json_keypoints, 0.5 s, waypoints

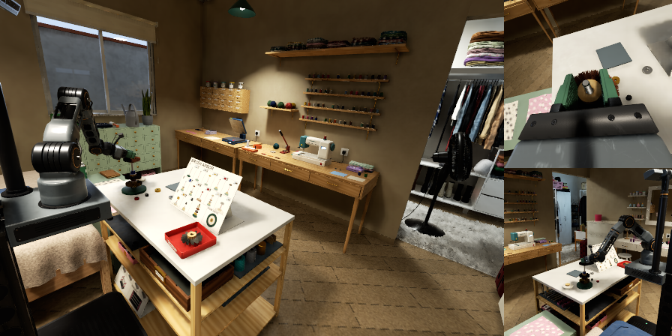R 456 392 1022, 93 -8 -36, -9 -100 0, 37. Base. Camera -70 -1037 1428, 72 62 -31, 67 -74 8
{"arm": {"points": [344.0, 401.9, 1064.8, 458.2, 420.9, 1022.2, 453.2, 363.8, 1022.0]}, "base": [0.0, 0.0, 0.000]}

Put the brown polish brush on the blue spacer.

{"arm": {"points": [344.0, 401.0, 1006.4, 456.5, 401.5, 963.6, 454.8, 381.6, 963.6]}, "base": [0.0, 0.0, -0.001]}
